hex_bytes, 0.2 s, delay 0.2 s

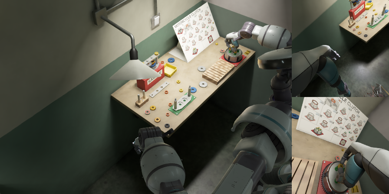R 536 1340 1693, 6 100 1, -42 1 91, 5, tips 24 39 133, 27 74 135, 9 55 78. L -58 1193 724, 15 97 -20, 58 -25 -78, 119, tips 22 14 152, 30 -130 154, 6 -130 154. Base. Camera 1428, -5 73 68, 100 6 0

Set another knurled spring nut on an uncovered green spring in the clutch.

8007FE80A800800800F597F97C481C7F3837817800800800800800800800800800000800800800800800800800800800800800800
